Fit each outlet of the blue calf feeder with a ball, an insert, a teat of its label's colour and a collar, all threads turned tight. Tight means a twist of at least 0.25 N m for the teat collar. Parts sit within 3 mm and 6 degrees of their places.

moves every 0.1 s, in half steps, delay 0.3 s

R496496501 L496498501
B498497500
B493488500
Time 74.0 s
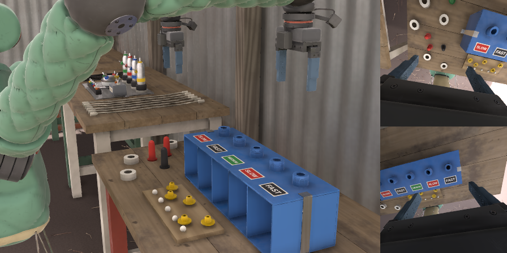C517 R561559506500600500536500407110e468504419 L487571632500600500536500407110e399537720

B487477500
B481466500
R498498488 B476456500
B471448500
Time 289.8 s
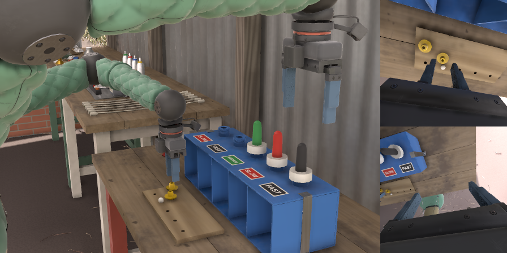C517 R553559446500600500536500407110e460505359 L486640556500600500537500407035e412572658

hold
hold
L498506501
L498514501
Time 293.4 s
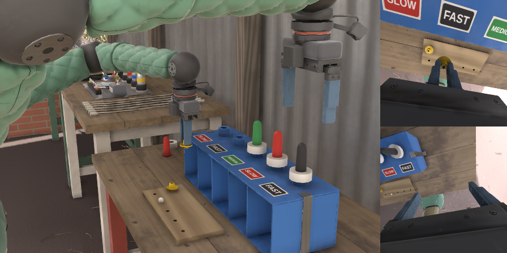C517 R553559446500600500536500407110e460505359 L502609562500600499537500407015e415559654

L594480537e549506462
L592486534e550504460
L580492528e544504462
L560498523
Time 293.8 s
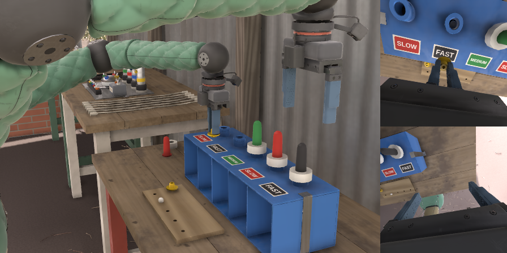C517 R553559446500600500536500407110e460505359 L523605569499600500537500407015e423558647

L537506517
L516512510
L504510505
hold
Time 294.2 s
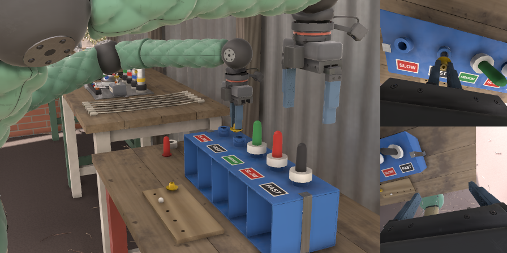C517 R553559446500600500536500407110e459505359 L536605574500600500537500407015e429559642

hold
L497506500
L497512500
L497514500
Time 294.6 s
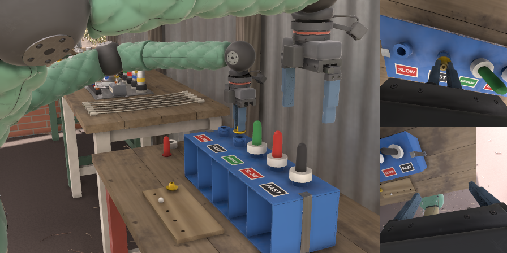C517 R553559446500600500536500407110e459505359 L537606575500600500537500407015e429559642

L498510501
L497510503
L496510501
L497506500
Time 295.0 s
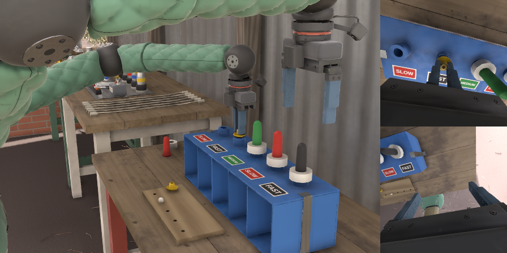C517 R553559446500600500536500407110e459505359 L537609574500600500537500407015e430561642

hold
hold
hold
L498498501
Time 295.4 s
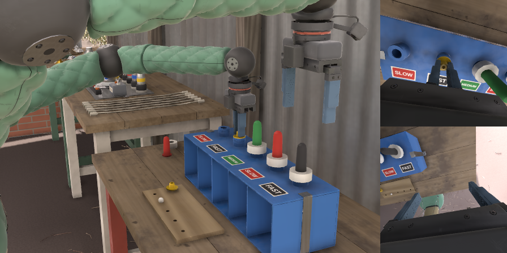C517 R553559446500600500536500407110e459505359 L537610574500600500537500407015e430562642

hold
hold
L496498501
hold
hold
L498498501
hold
L498498501500500500516
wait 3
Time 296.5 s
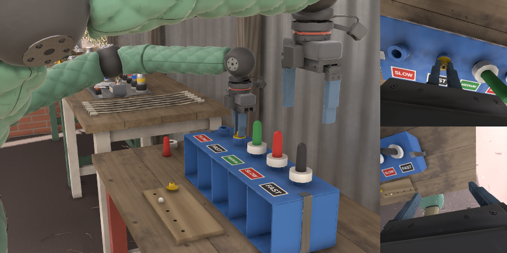C517 R553559446500600500536500407110e459505359 L537610574500600500537500407021e430562642

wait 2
L496498501
L496498501500500500515
L497488503
L497474503
L498464517
L498460538
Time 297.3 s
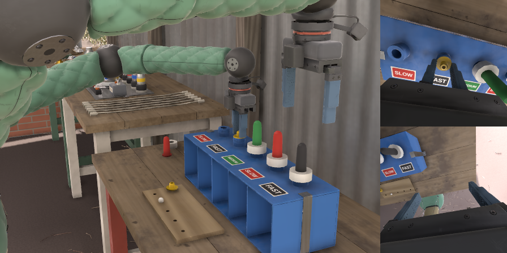C517 R553559446500600500536500407110e459505359 L537610575500600500537500407031e430562642

L496470568
L495488592e475504523
L496502612
L496510612
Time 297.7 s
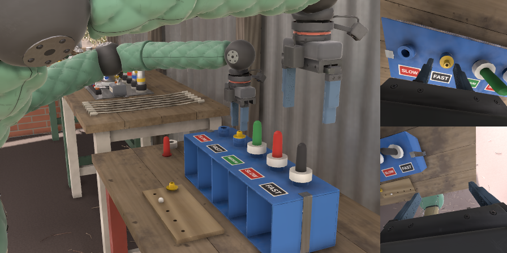C517 R553559446500600500536500407110e459505359 L537604578500600500537500407046e428560643

L497520613
L497522613e479524522
L496522609e481518518
L496522612e483522517
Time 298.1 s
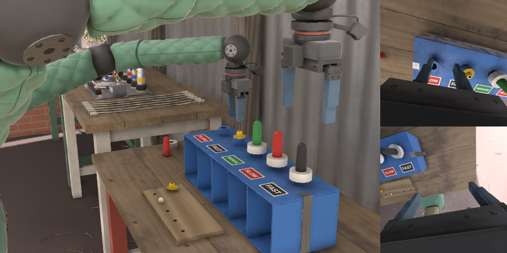C517 R553559446500600500536500407110e459505359 L537605602500600500537500407046e419563652

L494524613e489526514
L496528609e493526511
L496534609e495530509
L497538611e498532507
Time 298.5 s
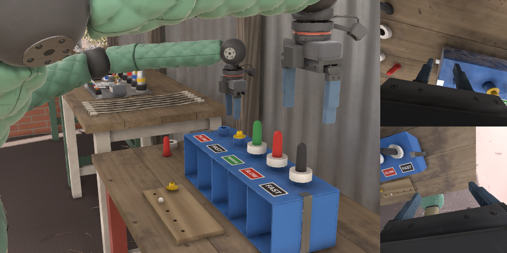C517 R553559446500600500536500407110e459505359 L536610626500600500537500407046e412566657

L496540606e503528503
L496542606e503528500
L496540606e510528497
L495540605e516530495
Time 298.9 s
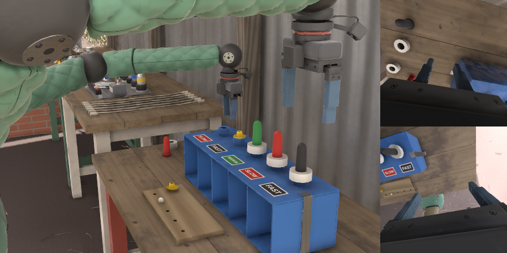C517 R553559446500600500536500407110e459505359 L536618649500600500537500407046e409571660

L496536593e521528491
L496532581e524526488
L497524554
L497520531
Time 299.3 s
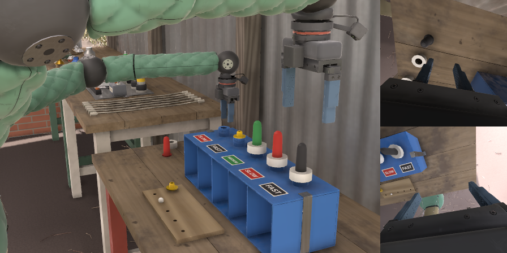C517 R553558446500600500536500407110e459505359 L535628672500600500537500407046e409576661

L499512511
hold
hold
L497496500
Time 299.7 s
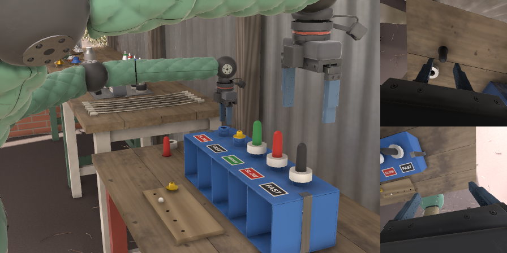C517 R553559446500600500536500407110e459505359 L535633682500600500537500407046e409578661

hold
L497500500
L499508498
L499520498
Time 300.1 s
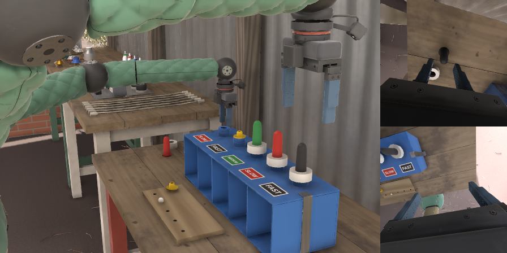C517 R553559446500600500536500407110e459505359 L535634682500600500537500407046e409578661

L499536498
L497552500
L497560500e520530489
L497560500
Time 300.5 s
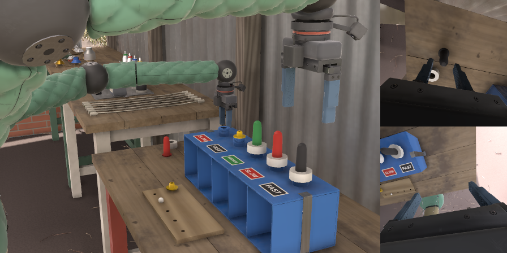C517 R553559446500600500536500407110e459505359 L535638682500600500537500407046e410581661

L496548498
L496538498
L499520498
L499510498
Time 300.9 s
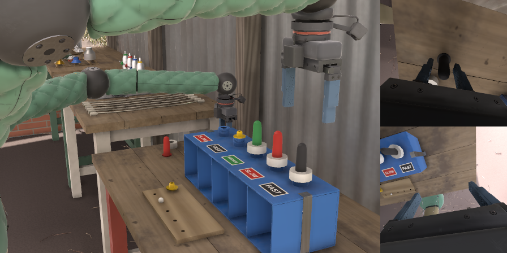C517 R553559446500600500536500407110e459505359 L535651682500600500537500407046e410586661

L499502498
L497498500500500500475
hold
hold
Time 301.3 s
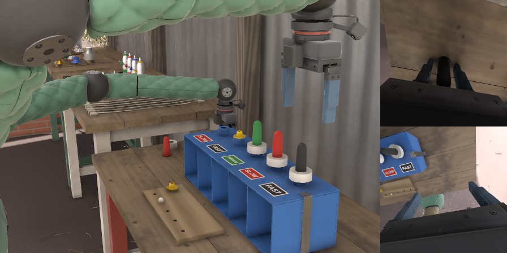C517 R553559446500600500536500407110e459505359 L535655682500600500537500407046e410587661

hold
hold
L497498500500500500496
hold
hold
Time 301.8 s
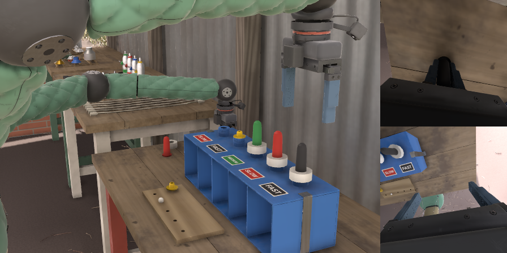C517 R553559446500600500536500407110e459505359 L535655682500600500537500407023e410588661

L497484500
L499468496
L499450480
L497442458
L499434436e511470491
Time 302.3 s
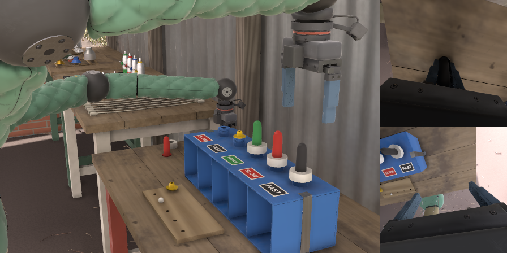C517 R553559446500600500536500407110e459505359 L535653682500600500537500407022e410587661

L500430418
L501428409500500500496
L498430409500500500509
L499430410
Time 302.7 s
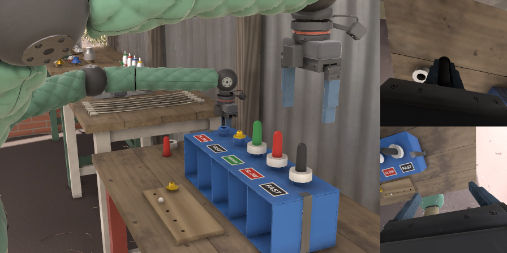C517 R553558446500600500536500407110e459505359 L535639670500600500537500407022e408580661

L499432410497500500490e520474484
L499432410497500500509e523472481
L498428409e531470478
L499436410500500500490e529474476
